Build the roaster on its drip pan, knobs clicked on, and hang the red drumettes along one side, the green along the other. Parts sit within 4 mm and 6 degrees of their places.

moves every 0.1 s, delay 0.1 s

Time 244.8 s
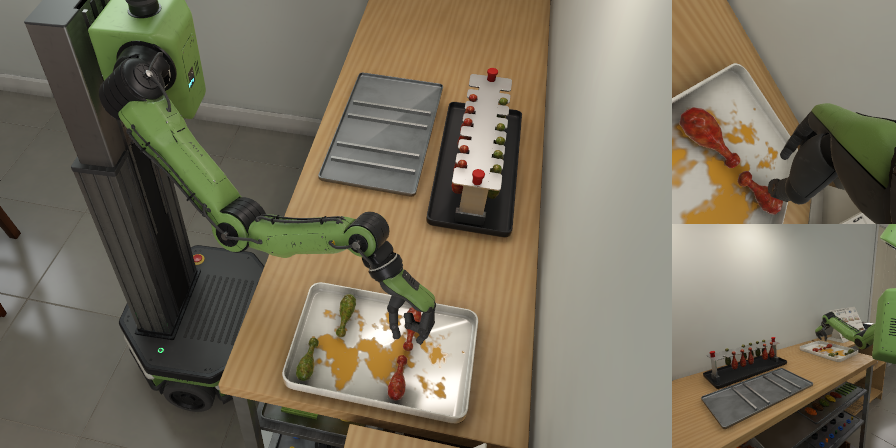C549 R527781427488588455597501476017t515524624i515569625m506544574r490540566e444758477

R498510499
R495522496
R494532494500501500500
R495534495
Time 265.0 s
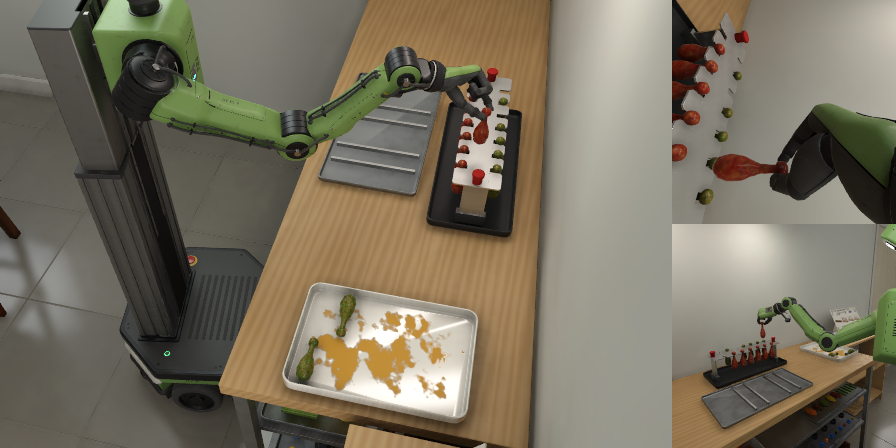C549 R574736547567564463559483579007t516531624i516559626m507545563r490543556e471750541

R500500502499500500500 B500500565
R500499501 B500500569
B500500567
R500499500500500500500 B500500560
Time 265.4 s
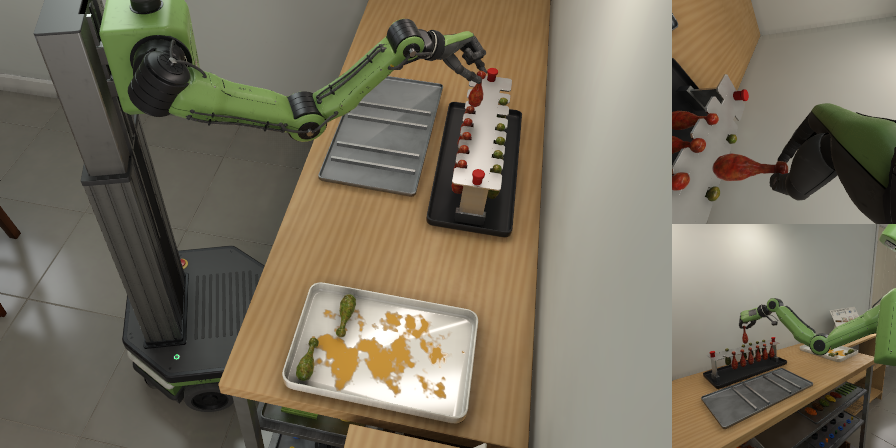C549 R574737580573564475545483588007t516531624i516560626m507545563r490543556e474750555

B500500549
R499500499 B500500534
R499500498 B500500517
R500500498
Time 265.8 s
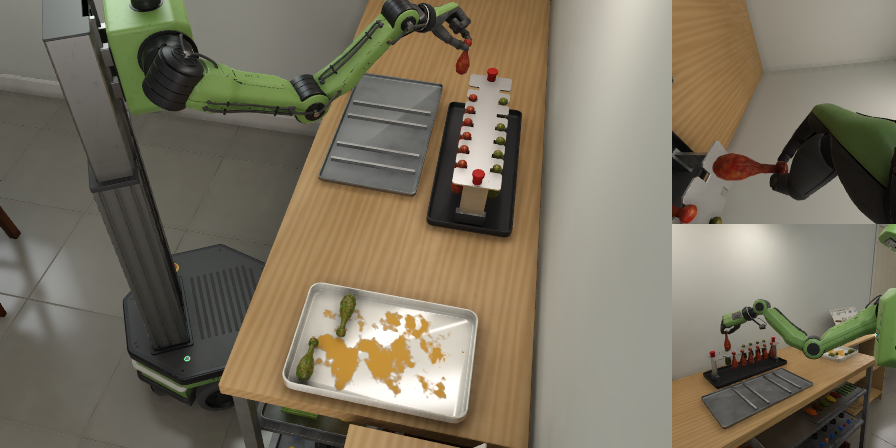C549 R570737610576564486531484594007t516531624i516560626m507545563r490543556e474750570

R500500498
hold
hold
hold
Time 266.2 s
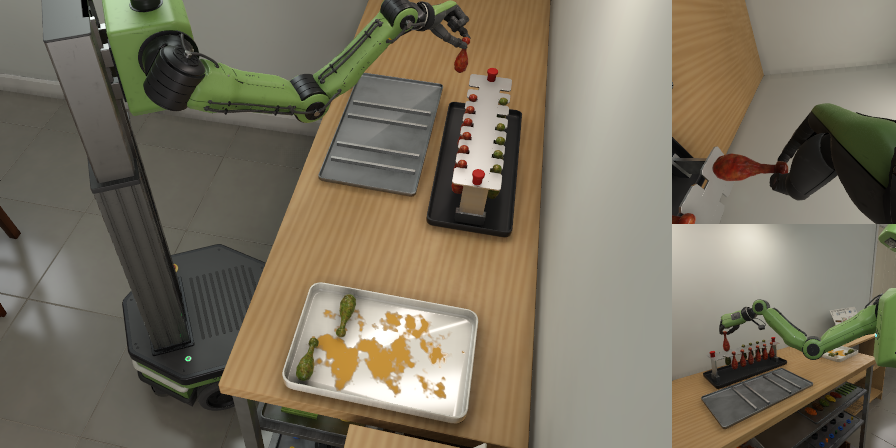C549 R570737610576564486531483594007t516531624i516560626m507545563r490543556e474750569

R501511500500500500500
R502524499
R502538499
R502545499500501499500
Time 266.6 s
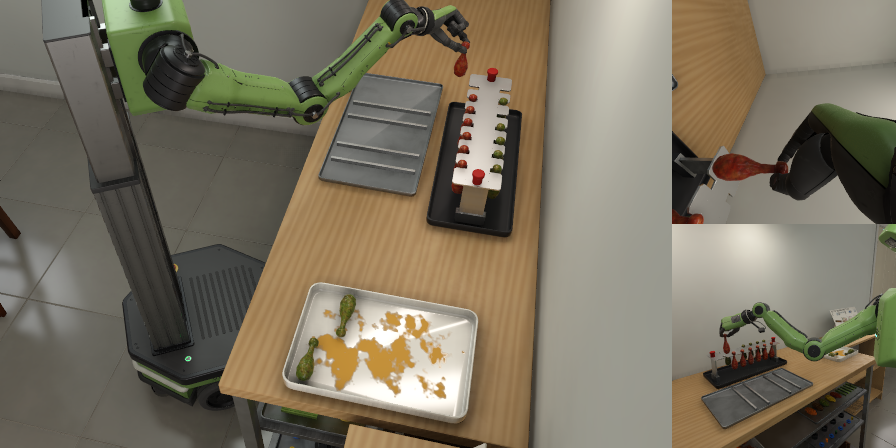C549 R570743610575564486531484594007t516531624i516560626m507545563r490543556e472754568

R503547498
R505542497500501499500
R511532497500502500500
R517522496500502500500
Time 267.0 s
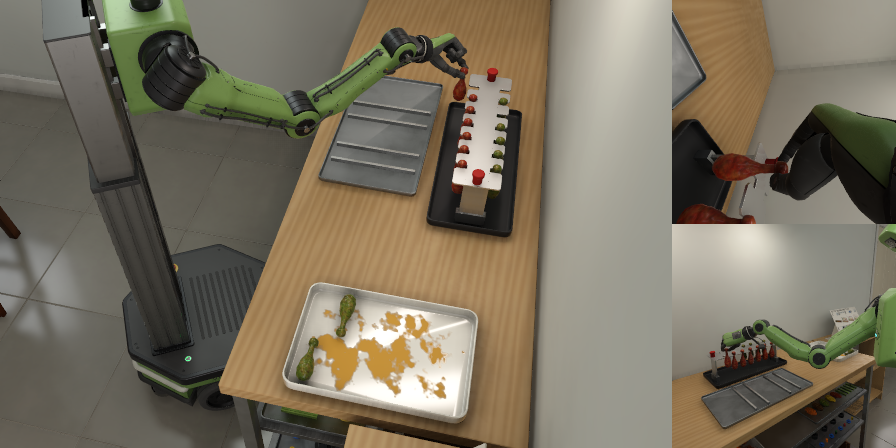C549 R572762609576563484533484593007t516531624i516559626m507545563r490543556e468760566

R520510496500502500500t501514496i502487495
R517505496500502500500t500509497i501491497
R509501498t501503499i501497499
Rt501499500i500501500
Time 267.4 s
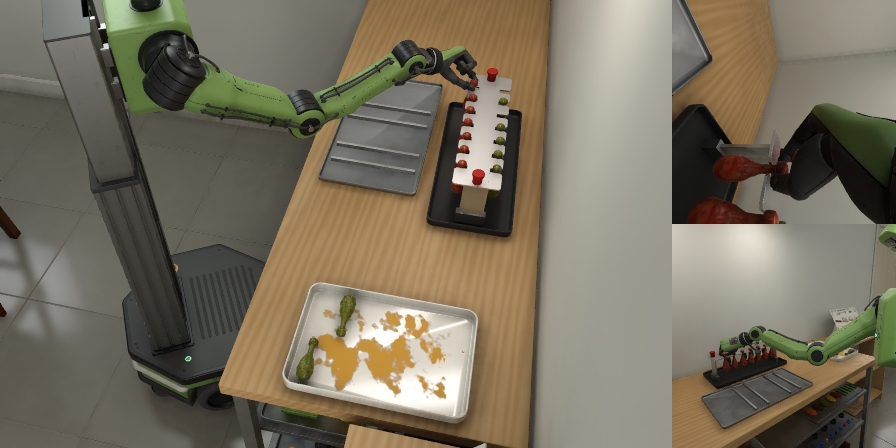C549 R580767607575563482536484592007t515531624i516560625m507545563r490543556e473756564

R500500500t501498500i500502500
Rt501496500i499503500
Rt501495500i499503500
Rt501491501i499508500m500499505r500498504
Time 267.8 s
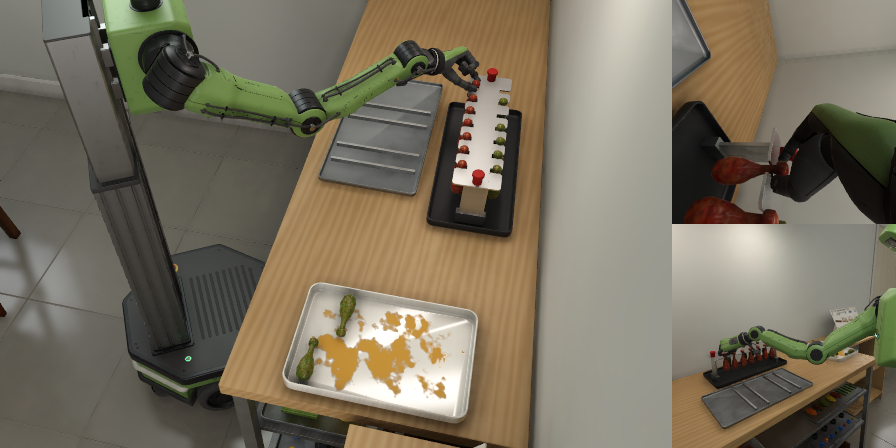C549 R580767607575563482536484592011t514529624i515563626m507545563r490543556e473756564

Rt502491501i500507500m500499504r500499505
Rt502491501m499499507r500499505
Rm499500506r500499506
Rt503495501m499500506r500499505
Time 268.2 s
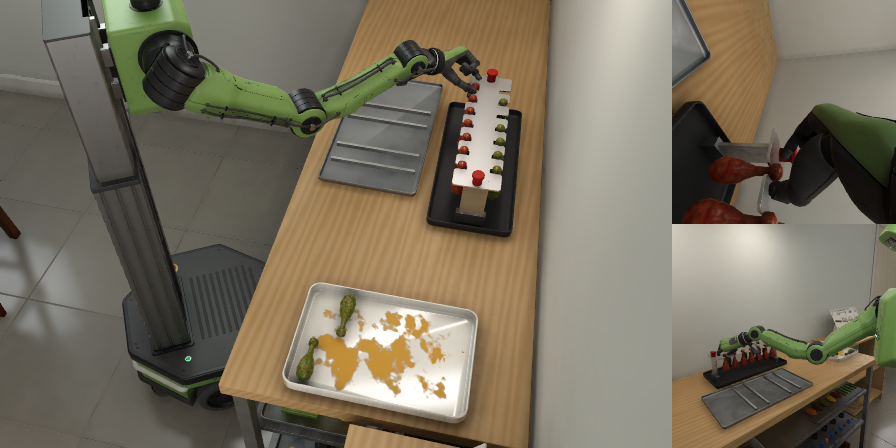C549 R580766607575563482536484592021t514522624i515570626m507544567r490542560e473756564

Rm500499503r500499504
Rm500500502
hold
Rt504498500m500501501
R500500500
R500490500m500500501
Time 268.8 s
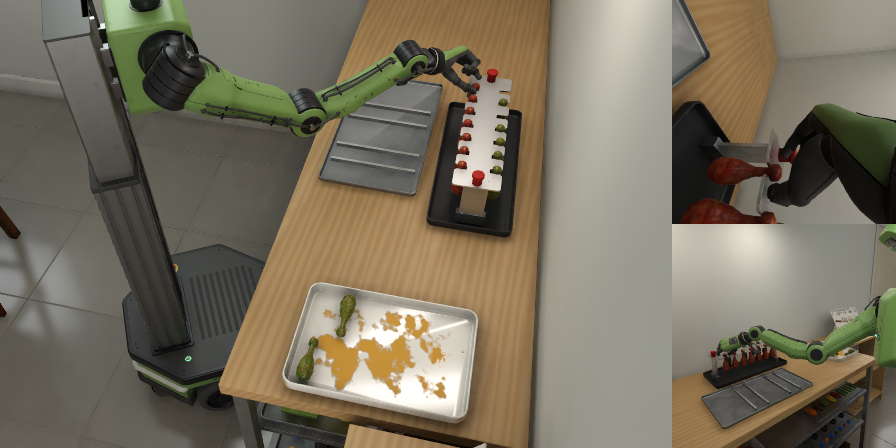C549 R580766607575563482536484592023t514519624i515571626m506544574r490540566e473756564

R500478501t502503500i500498500
R501470501t499508499i500492498m500500499
R500472500t499518496i502483495m500500497r500500497
R500482500t499501500i500499500m500500501r500501500
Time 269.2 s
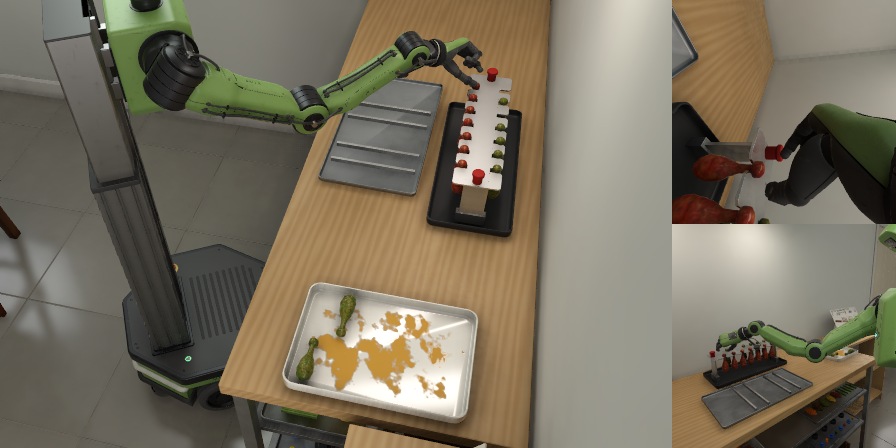C549 R580759607575563482536484592019t516522624i515568625m506543574r490540566e474754565

Rt499497501i499507502m500500502r500500501
Rt499494502
hold
Ri500501500
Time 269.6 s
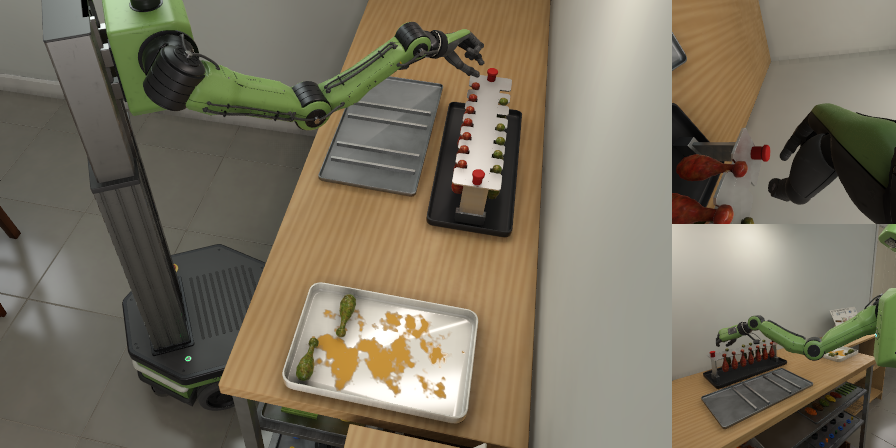C549 R580754607575563482536484592016t515525624i515568626m506543575r490540566e475752565

hold
hold
R500500501
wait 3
B500500497
B500500489
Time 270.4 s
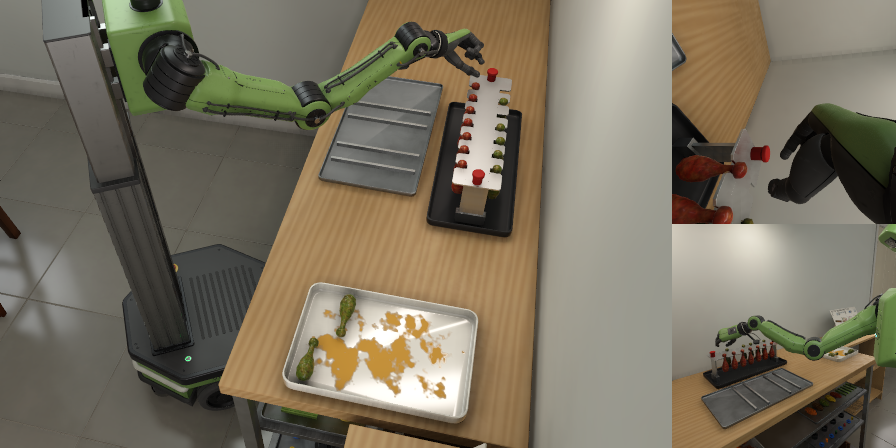C549 R580754607575563482536483592017t515524625i515569626m506543575r490540566e475752565

B500500477
R500499498 B500500463
B500500452
R500500498 B500500442
